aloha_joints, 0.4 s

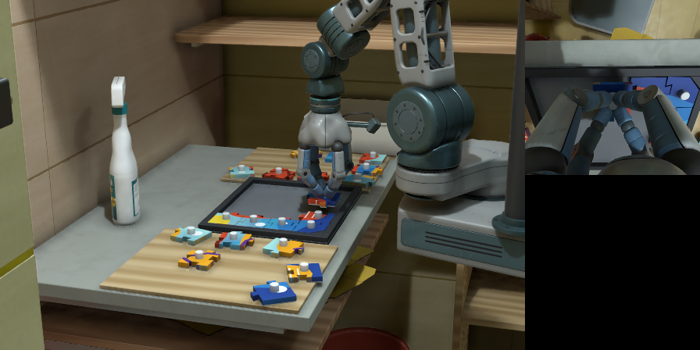R joints -73 90 2 137 1 41 -77, 357 81 61, 0 -1 -100, 50 87 -1, 9, tips 0 -14 157, 14 0 157, 0 14 157, -14 0 157. Torso joints 550. Base. Camera -466 1528 614, 53 -79 -30, -83 -55 -2
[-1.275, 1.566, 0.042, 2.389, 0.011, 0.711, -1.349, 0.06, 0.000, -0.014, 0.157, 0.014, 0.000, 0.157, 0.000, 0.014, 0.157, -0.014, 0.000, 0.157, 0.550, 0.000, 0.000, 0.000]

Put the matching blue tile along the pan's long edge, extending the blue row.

[-1.266, 1.560, 0.092, 2.409, 0.010, 0.642, -1.351, 0.00, 0.000, -0.006, 0.153, 0.003, 0.000, 0.151, 0.000, 0.003, 0.151, -0.003, 0.000, 0.151, 0.550, 0.000, 0.000, 0.000]
